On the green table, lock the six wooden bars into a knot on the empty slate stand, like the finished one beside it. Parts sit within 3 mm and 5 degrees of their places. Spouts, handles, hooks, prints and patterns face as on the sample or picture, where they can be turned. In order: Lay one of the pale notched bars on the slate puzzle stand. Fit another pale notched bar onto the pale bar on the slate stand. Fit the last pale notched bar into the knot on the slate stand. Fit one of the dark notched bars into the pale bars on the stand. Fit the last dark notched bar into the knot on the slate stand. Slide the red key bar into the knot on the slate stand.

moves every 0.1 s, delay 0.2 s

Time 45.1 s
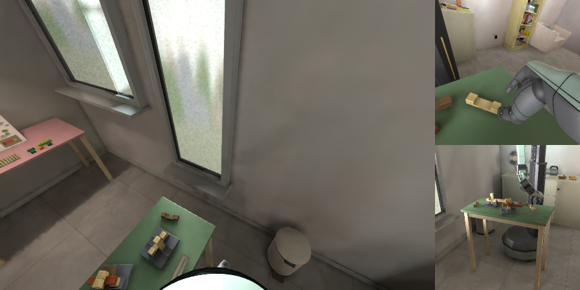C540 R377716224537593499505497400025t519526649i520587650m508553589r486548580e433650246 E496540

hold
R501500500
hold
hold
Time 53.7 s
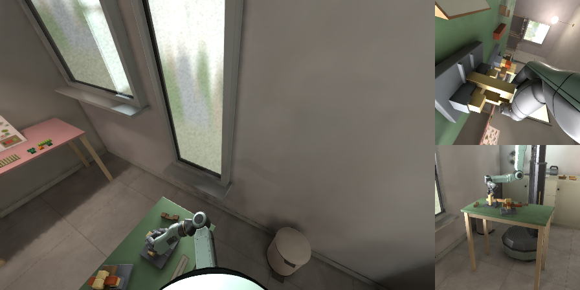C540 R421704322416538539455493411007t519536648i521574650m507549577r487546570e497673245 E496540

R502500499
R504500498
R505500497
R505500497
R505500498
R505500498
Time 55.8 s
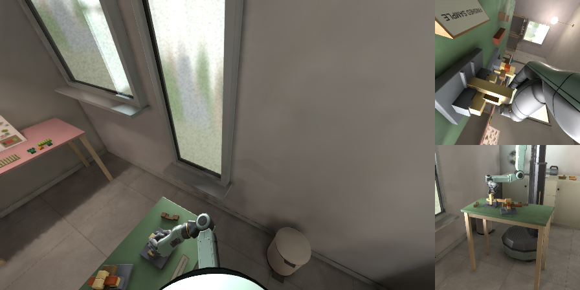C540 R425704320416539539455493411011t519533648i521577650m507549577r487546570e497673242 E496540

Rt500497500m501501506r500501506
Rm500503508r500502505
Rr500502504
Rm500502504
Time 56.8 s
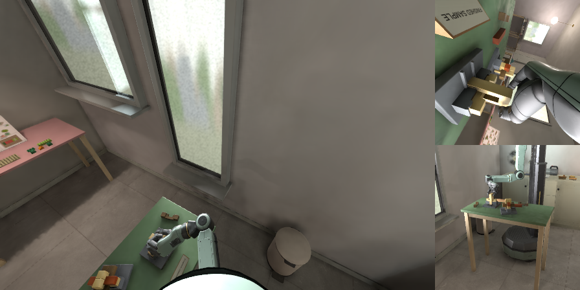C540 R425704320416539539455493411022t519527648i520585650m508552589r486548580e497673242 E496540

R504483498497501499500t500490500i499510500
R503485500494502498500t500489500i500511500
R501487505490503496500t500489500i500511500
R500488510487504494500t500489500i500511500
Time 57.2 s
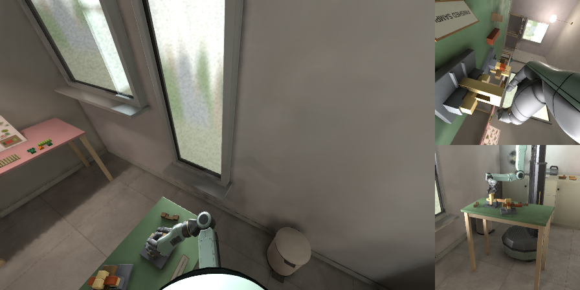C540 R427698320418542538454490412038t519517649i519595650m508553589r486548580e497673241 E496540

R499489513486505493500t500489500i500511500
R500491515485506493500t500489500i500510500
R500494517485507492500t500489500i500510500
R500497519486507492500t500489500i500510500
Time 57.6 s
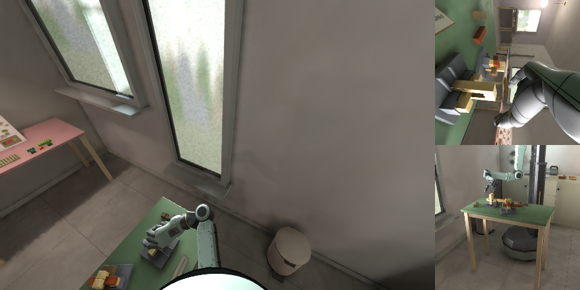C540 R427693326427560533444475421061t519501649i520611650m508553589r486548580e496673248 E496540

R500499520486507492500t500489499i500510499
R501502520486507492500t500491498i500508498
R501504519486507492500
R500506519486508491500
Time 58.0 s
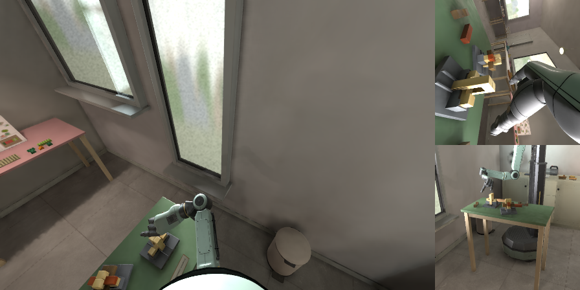C540 R428694333437573526434468432079t519489648i519622649m508553589r486548580e495671258 E496540

R500508518486508491500
R500509518487507491500
R501509518487507491500
R501510518487508491500
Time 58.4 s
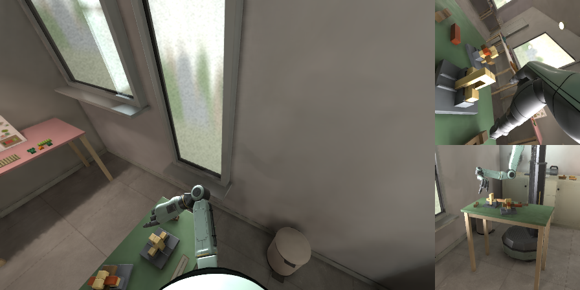C540 R429698341450585515423464448082t519487647i519623649m508553589r486548580e493669268 E496540

R500511518487508491500
R500510518487508491500
R500510517487508491500
R501511516487508491500
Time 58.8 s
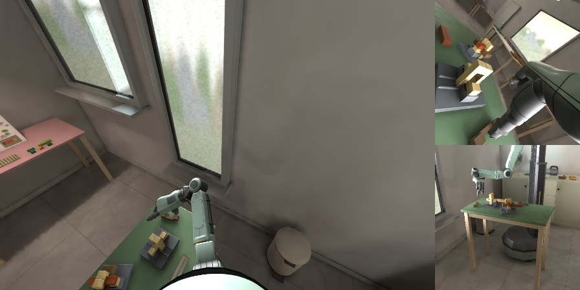C540 R430704349465594500411467467082t519487647i519623649m508553589r486548580e491665279 E496540

R501511516487508491500
R500511516487509491500
R500511515487509491500
R500511514488508491500
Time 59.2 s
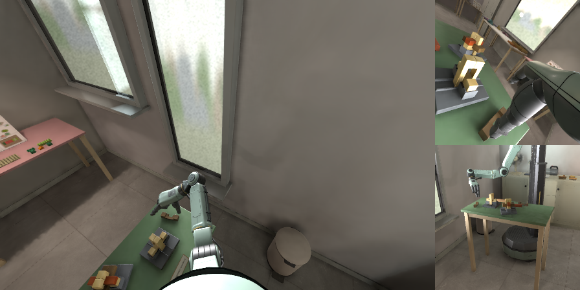C540 R430709355477596483404474486082t519487647i519623649m508553589r486548580e488660289 E496540

R500511514488508491500
R501511513488508491500
R501510510489508491500
R500509507490507492500
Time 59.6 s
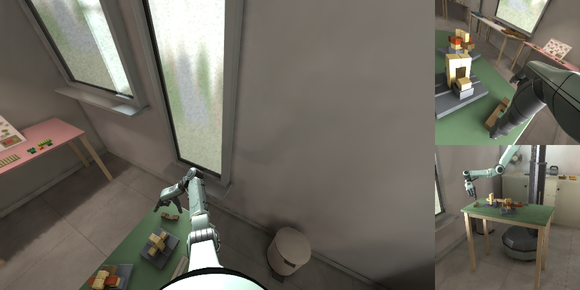C540 R431714360487593466401486501082t519487647i519623649m508553589r486548580e486653300 E496540

R499507504492505494500
R499504502495504496500
R500502501
hold
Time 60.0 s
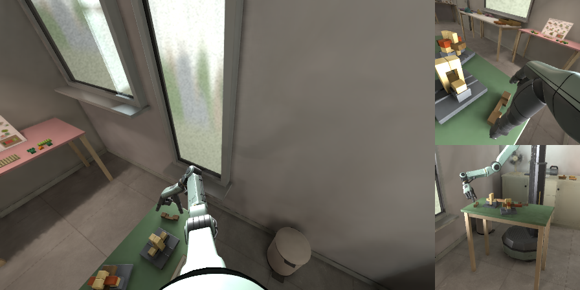C540 R431716361491590457401495509082t519487647i519623649m508553589r486548580e484648306 E496540

hold
R500500499500500500500
hold
Ri501502499m500500502
R500500500i503502500m499501518r500498509
Ri505502500m498521544r499503534
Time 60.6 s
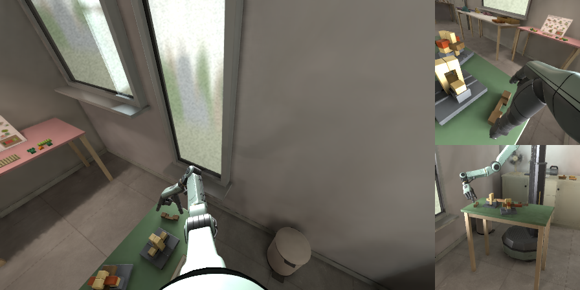C540 R431717361491590457401495510082t519487647i519623649m508553589r486548580e484648306 E496540

Ri506503499m498558554r497538560
Rm499567537r497571553
Rm500541514r499566527
Ri501504499m500520501r500541503
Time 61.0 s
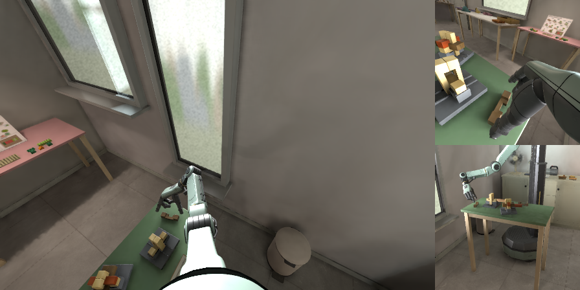C540 R431717361491590457401495510101t519487647i526622650m505590645r484567633e484648306 E496540

Rm500509500r500516498
Rr500507499
hold
hold
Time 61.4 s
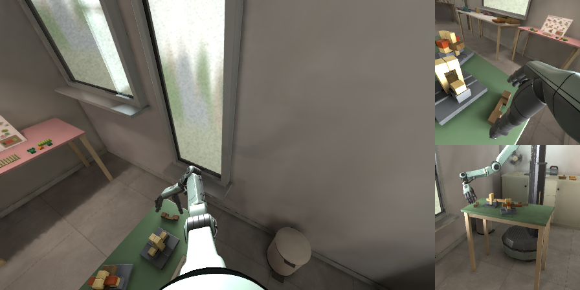C540 R431717361491590457401495510115t519487647i527624649m506624650r484625646e484648306 E496540

Rm500501500
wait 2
R499508497
R498515495
R498515494
R499512495
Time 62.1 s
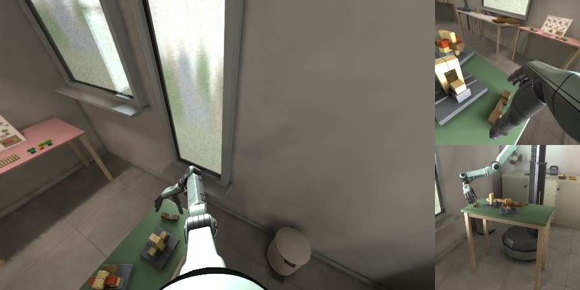C540 R431720360491590457401495510115t519487647i527625649m505626650r484626646e483648306 E496540

R499513495
R499512495
hold
R500502500
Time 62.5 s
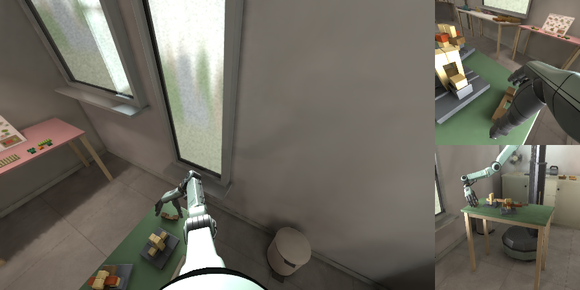C540 R430725358491590457401495510115t519487647i527625649m505626650r484626646e483648306 E496540

hold
hold
Rt500507502i500498501m500498500r500498500
Rt500510502i500495501m500495500r500495500
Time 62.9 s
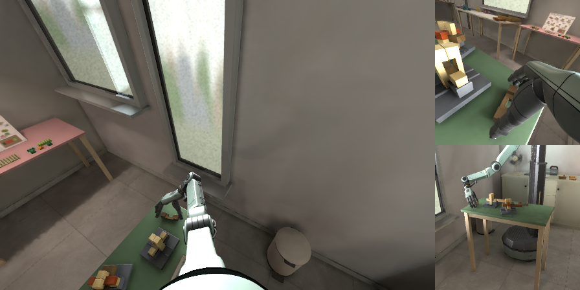C540 R430726358491590457401495510115t519487647i527625649m505626650r484626646e483648306 E496540

Rt500509501i500492501m500492500r500492500
Rm500490500r500490500
Rt500503500i500497500m500495500r500496500
Rt500503500i500497500m500495500r500496500
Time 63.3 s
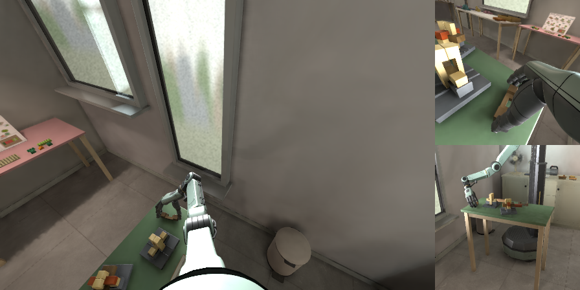C540 R430726358491590457401495510101t519497649i527616650m506616650r484616646e483648306 E496540

Rt500499500m500501500
Rt500501500i500502500m499500500r500497500
Rt500506501i501500500m500499500r500497500
Rt500512502i500496501m500496500
Rt500513501i500493501m500495500
Rm500494500
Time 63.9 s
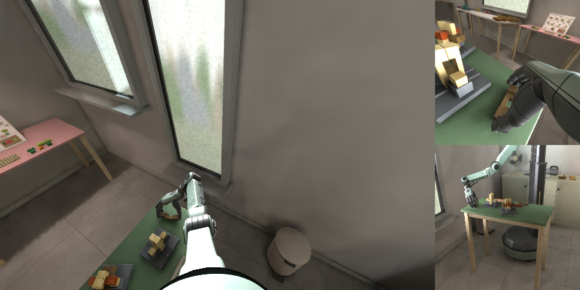C540 R430726358491590457401495510097t520499649i527614651m505617650r484612646e483648306 E496540

Ri500497500m500493500
Rm501491500
Rt499510501m501490500r500499500
Ri500497501r500506499
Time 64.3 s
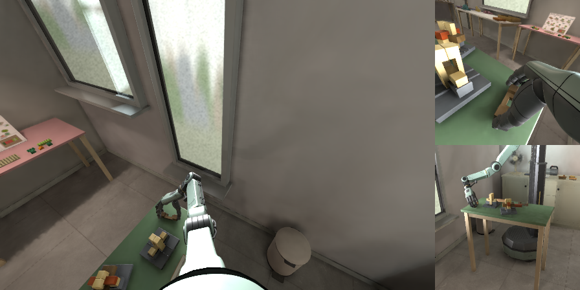C540 R430726358491590457401495510094t520502649i528611651m504618650r484611646e483648306 E496540

Ri501506499
Rr499506499
Ri501506499r499506499
Ri500506498r499506499
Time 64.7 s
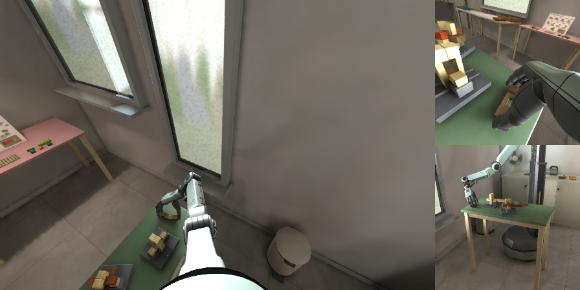C540 R430726358491590457401495510095t520501649i528613651m505618650r484617645e483648306 E496540

Ri500506498r499506499
Ri500506498r499506499
Ri500502500r500506498
hold
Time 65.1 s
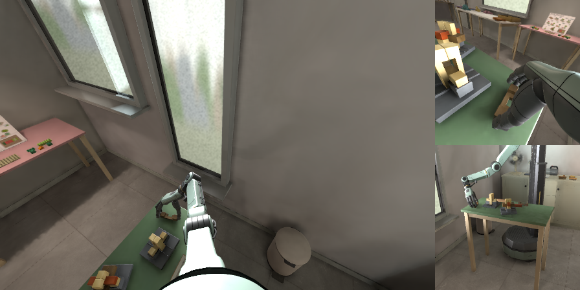C540 R430726358491590457401495510099t520501649i529622648m505618650r482625643e483648306 E496540

hold
hold
R500493499501500499500
R500487499502500498500
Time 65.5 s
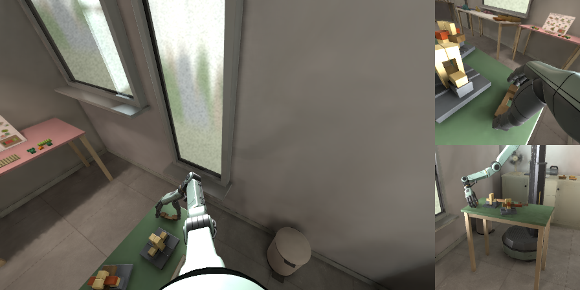C540 R430726358491590457401495510099t520501650i529622649m505618650r483629642e483648306 E496540

R498485497504499495500
R497486494506499491500
R496485491508500489500
R495484490509500488500
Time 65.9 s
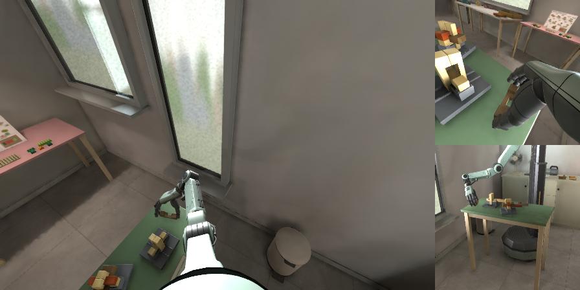C540 R430719357501593464401505509099t520502650i529622649m505618650r483629642e482654298 E496540

R495483488510499488500
R495482486512499488500
R494482484513500488500
R494483483514500489500
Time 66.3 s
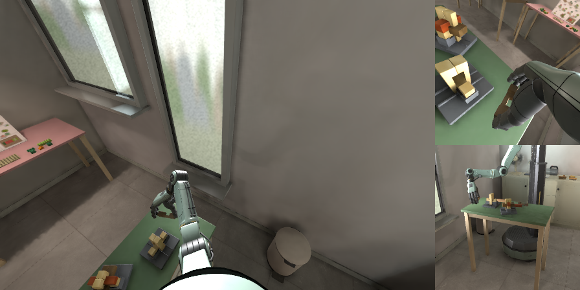C540 R428713352517596478402519511099t520502650i529622649m505618650r483629642e480660286 E496540

R495485483515499490500
R496487482515499491500
R496489481516499492500
R497491481517499493500
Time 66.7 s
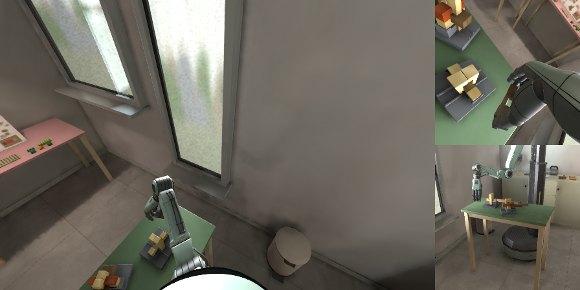C540 R427706346532595500406531517099t520502650i529622649m505618650r483629642e479666274 E496540

R498493482517499494500
R499494482517499495500
R499496482517498497500
R500497482518497498500
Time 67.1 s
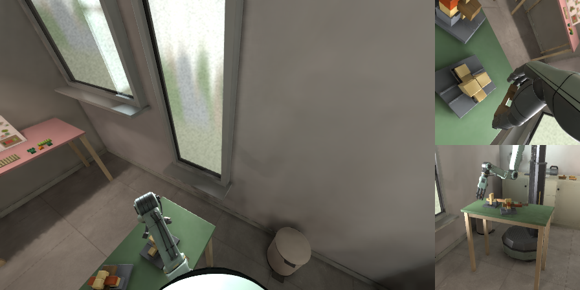C540 R426702338540587528409534525099t520502650i529622649m505618650r483629642e482670259 E496540

R502497482518497499500
R504497482518497501500
R505498483518497502500
R505500484518496502500
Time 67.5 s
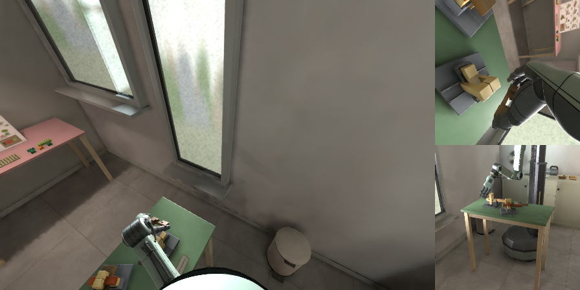C540 R427700332539577550409528529099t520502650i529622649m505618650r483629642e493673244 E496540

R504504485517495502500
R504512486517494502500
R503517489516494502500
R502520492513495501500
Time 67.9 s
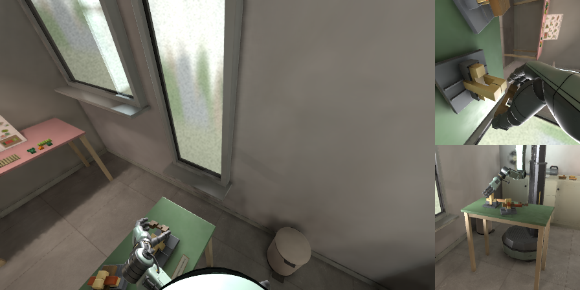C540 R428701326533562571406517529099t520502650i529622649m505618650r483629642e509672233 E496540

R500519495508496501500
R500517498504497500500
R500512500501499500500
R500506500
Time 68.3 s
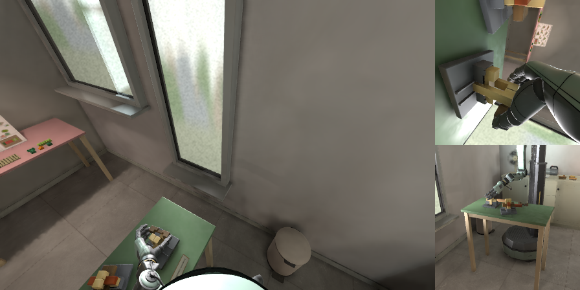C540 R429710324528551581404512525099t520502650i529622649m505618650r483629642e516671229 E496540

hold
hold
R501502500
R501503500
R500502498
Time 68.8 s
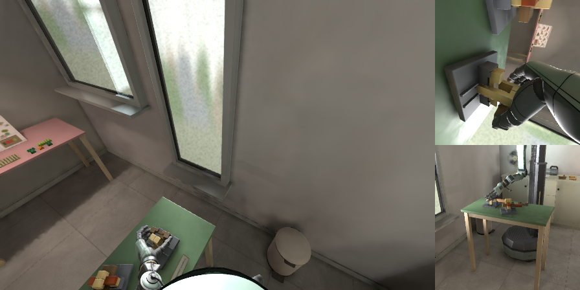C540 R428710324527552581404511525099t520502650i529622649m505618650r483629642e516671229 E496540

R499501496
R499500496
R499500497
R500500498
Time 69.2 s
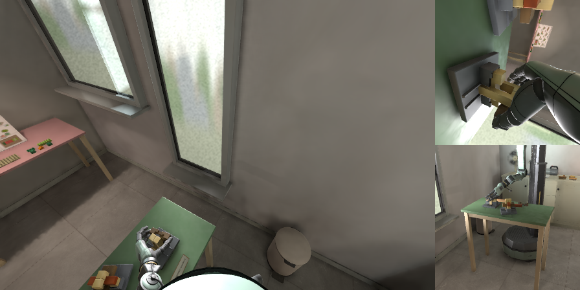C540 R428711323528552581404511525099t520502650i529622649m505618650r483629642e517671229 E496540

R501500498
hold
R501500499
R501500499501503500500
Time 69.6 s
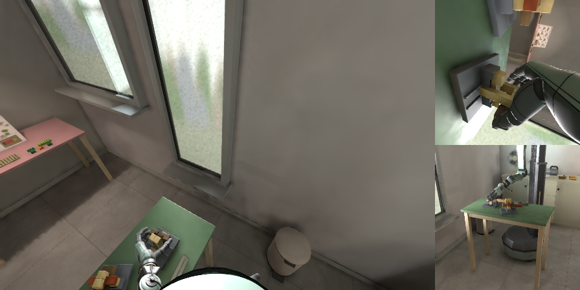C540 R428711322528552581404512525099t520502650i529622649m505618650r483629642e517671229 E496540

R500500499501505500500
R498500499500505499500
R497500498500505499500
R497500498501505500500
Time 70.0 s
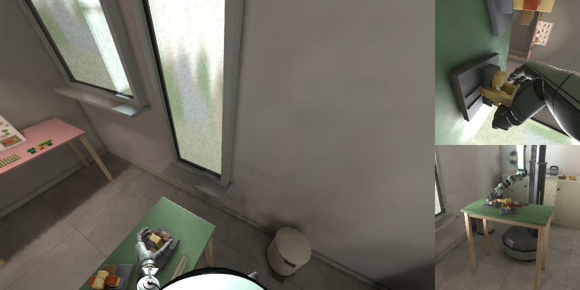C540 R429711322531551580405511530099t520502650i529622649m505618650r483629642e516671231 E496540

R497500497501505499500
R497501496503504498500
R497502495505502498500
R498502496505501498500
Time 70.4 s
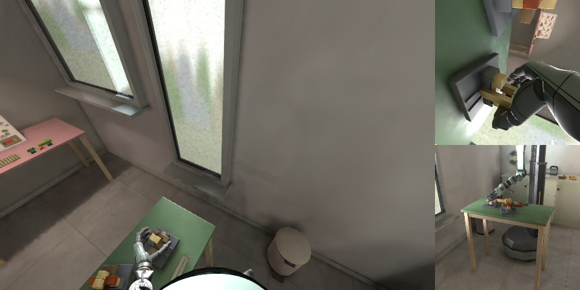C540 R428711321538550578408512537099t520502650i529622649m505618650r483629642e513672234 E496540

R498501497504500498500
hold
R500500499
hold
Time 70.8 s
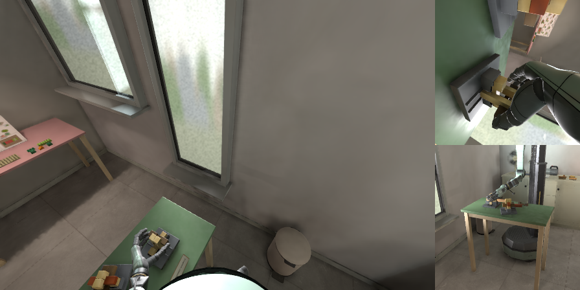C540 R427712319540543581409512539099t520502650i529622649m505618650r483629642e513672235 E496540

hold
R500503500
R500506500
R500506501
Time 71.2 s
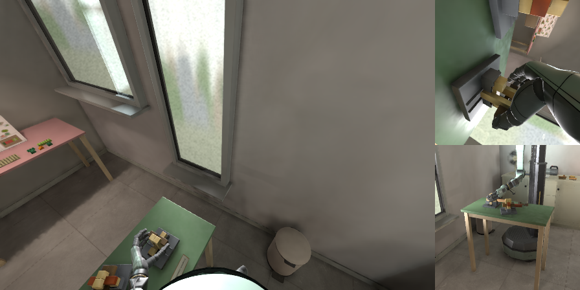C540 R427712319540543581409513539099t520502650i529622649m505618650r483629642e513672235 E496540

R500506501500501501500
R500506500
R500506500500500500500
R500504500
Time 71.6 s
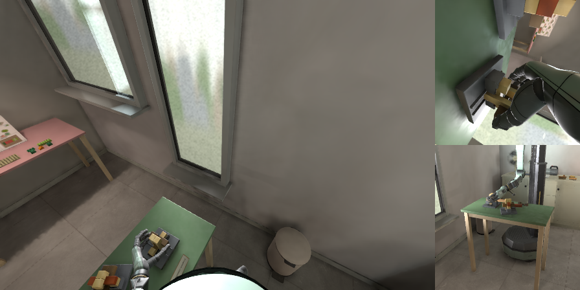C540 R427715319541543580409512540099t520502650i529622649m505618650r483629642e512672235 E496540

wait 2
Rt500505500i500502499m500495500r500503499
Rt501500500i499500500m500499500r499500500
Rt500499500i500501500m500501500r500500501
Rr500500501
Rt500500501i501501500m500501500r500501500
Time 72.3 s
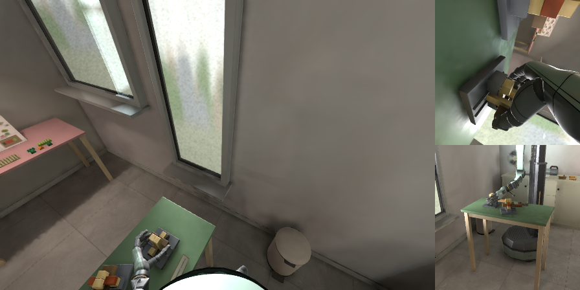C540 R427716319541543580409512540101t520500649i528623648m505618649r482630641e512672235 E496540

Rt500499500i500501500m500501500r500502499
Rt500495500i500504500m500505500r500504499
Rt500490498i499503500m500506500r501500502
Rt500491498i499501500r501497503
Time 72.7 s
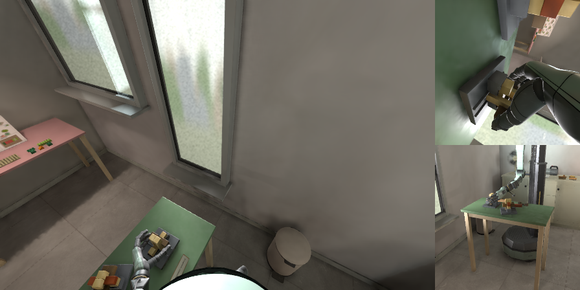C540 R427716319541543580409512540107t520497650i529626648m505621650r482632641e512672235 E496540

Rt500494498i499498500r501494503
Rt500497499
Ri500499500
Rt500499500m501500500r500499501
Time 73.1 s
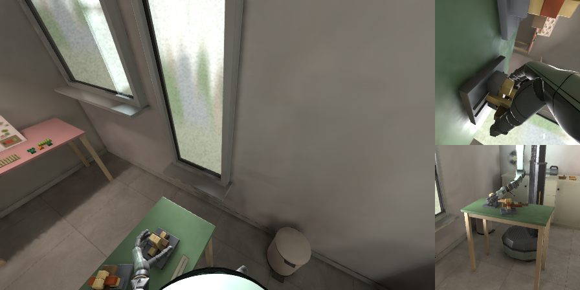C540 R427716319541543580409512540115t520489648i528625649m505625649r483628644e512672235 E496540

hold
hold
Rr500499500
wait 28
R500491500
R500482500
R500478499500501501500
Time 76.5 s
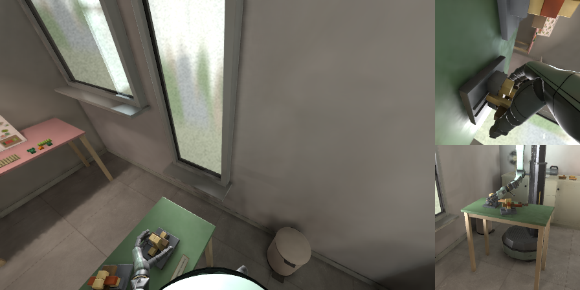C540 R427715319541543581409512540115t520487647i528625649m506625649r484626645e512672235 E496540

R499478499499503501500
R497477499499507503500
R495476500499511506500
R496478503498515507500
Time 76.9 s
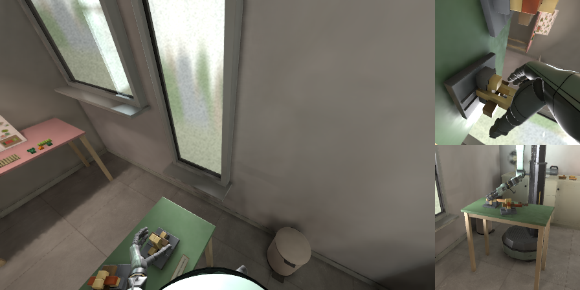C540 R426705319544545578411510544115t520487647i528625649m506625649r484626645e511672236 E496540

R501482507498518506500
R507487512498518505500
R511493515498518505500
R515497517498519504500
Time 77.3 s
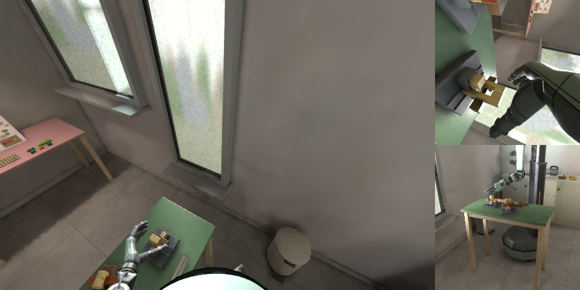C540 R427698320555551566422504562115t520487647i528625649m506625649r484626645e501673239 E496540

R518499517498519504500
R519501517499518504500
R520503516499518503500
R521503516499518503500
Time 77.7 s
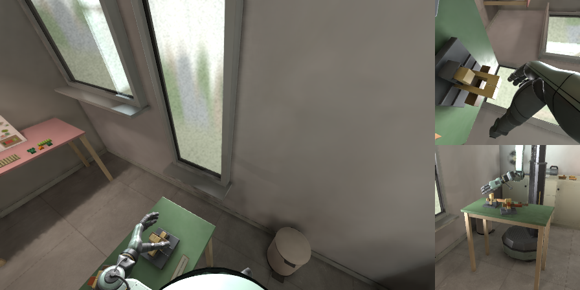C540 R435697327567558547442501582115t520487647i528625649m506625649r484626645e493673242 E496540

R522504516500518503500
R522505516500519503500
R522506515500519503500
R522506515500518503500
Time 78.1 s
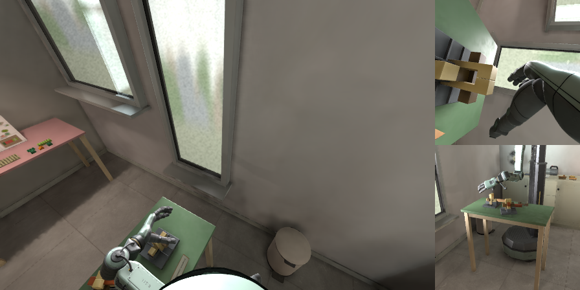C540 R446699334575562523471500596115t520487647i528625649m506625649r484626645e486672247 E496540

R523506516500518503500
R523506515500518503500
R522506515500518503500
R522506515500518503500
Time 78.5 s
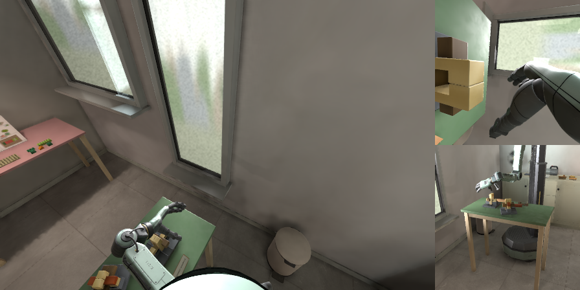C540 R455702339575566504496500600115t520487647i528625649m506625649r484626645e482671254 E496540

R522507514500518503500
R522507514501518502500
R523506514501518502500
R523506514500518503500
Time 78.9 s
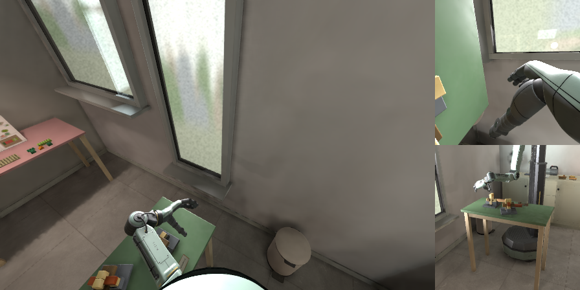C540 R465705344570569482524500597115t520487647i528625649m506625649r484626645e478669262 E496540

R522507513500518503500
R521506512501517502500
R519505511501515502500
R515504509501512501500
